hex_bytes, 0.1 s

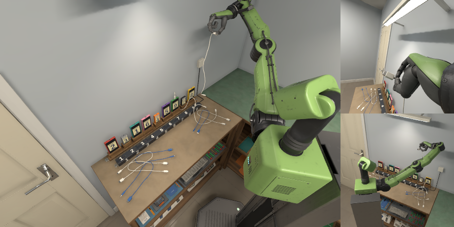R 205 366 915, -36 79 -49, -89 -45 -6, 0, tips 17 38 107, 20 52 109, 7 45 62, -10 43 56. Base. Camera 1041, -2 72 70, 100 3 0

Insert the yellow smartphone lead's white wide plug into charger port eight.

82F82D88E8897B26BEFFE800800800800800800800800800800800800800800800
